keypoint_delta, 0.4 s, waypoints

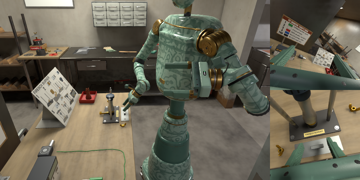R -70 693 1054, -62 79 -3, -7 -2 100, 64. L 107 229 514, -98 7 19, 15 -37 92, 110. Base. Camera 757, 0 47 88, 100 -1 0

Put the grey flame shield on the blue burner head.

R499543501500501499500501499 L500500500 B500500500
